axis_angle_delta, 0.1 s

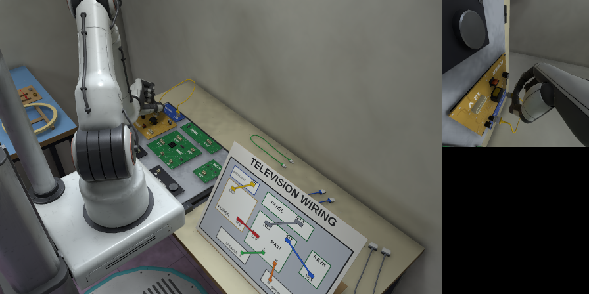R 464 459 76, 87 0 -50, 0 100 0, 0, tips 25 62 154, 29 78 156, 9 64 89, -15 61 79, -31 59 72. Base. Camera -142 -636 967, 47 57 -67, 77 -64 0

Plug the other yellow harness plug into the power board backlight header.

position: 0.1 0.0 0.8; rotation: -0.36 -0.88 0.31 0.1; thumb: 0.2 1.4 -0.8; index: 0.0 -1.4 -0.8; middle: 0.0 0.0 0.0; ring: 0.0 0.0 0.0; little: 0.1 -0.1 0.1
base: 0.0 0.0 0.0
